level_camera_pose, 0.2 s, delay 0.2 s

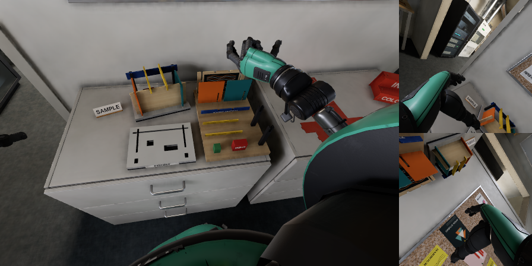R 158 243 465, 12 -16 98, -97 20 16, 96, tips 15 -12 123, 24 105 124, 6 106 125, -10 40 66, -21 39 60. L -383 292 204, 34 31 89, 94 -10 -33, 96, tips 15 12 123, 21 -106 124, 4 -106 125, -13 -107 122, -28 -104 102. Base. Head -26 50. Camera 1319, 3 81 58, 100 -4 0
R539561366512484598403520516096t500500500i500500500m500500500r500500500l500500500 L404573301534531589594490467096t500500500i500500500m500500500r500500500l500500500 B500500500 E500500

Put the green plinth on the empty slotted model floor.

R530585355502533594400510498096l500499500
